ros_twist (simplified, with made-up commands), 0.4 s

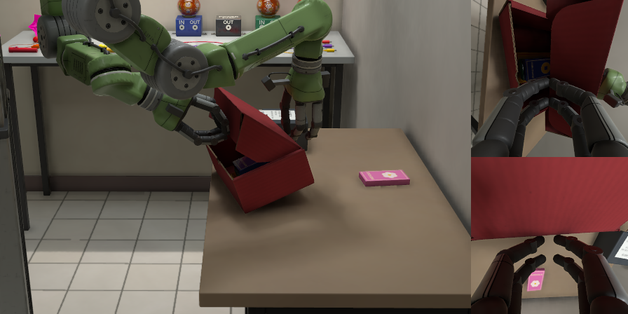R 518 -13 127, 1 22 -97, -4 97 22, 13, tips 17 -15 147, 18 14 146, -18 13 146, -18 -14 146. L 347 -12 147, 86 0 -52, 52 0 86, 0, tips 18 5 145, 18 -7 146, -18 -7 147, -18 4 146. Base. Camera -12 -1379 625, 26 90 -36, 96 -28 0

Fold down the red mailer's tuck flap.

right_twist: {linear: {x: -0.029, y: 0.000, z: 0.012}, angular: {x: 0.00, y: 0.00, z: 0.00}}
right_gripper: {position: 0.012}
right_thumb: {thumb_x: 0.003, thumb_y: 0.001, thumb_z: -0.002}
right_index: {index_x: 0.000, index_y: -0.003, index_z: 0.000}
right_middle: {middle_x: 0.000, middle_y: 0.000, middle_z: 0.000}
right_ring: {ring_x: 0.000, ring_y: 0.000, ring_z: 0.000}
left_twist: {linear: {x: 0.054, y: 0.001, z: -0.067}, angular: {x: -0.01, y: 0.05, z: 0.00}}
left_gripper: {position: 0.000}
left_thumb: {thumb_x: 0.000, thumb_y: -0.011, thumb_z: -0.005}
left_index: {index_x: 0.000, index_y: 0.013, index_z: -0.008}
left_middle: {middle_x: 0.000, middle_y: 0.011, middle_z: -0.007}
left_ring: {ring_x: 0.000, ring_y: -0.014, ring_z: -0.010}
cmd_vel: {linear: {x: 0.000, y: 0.000}, angular: {z: 0.000}}
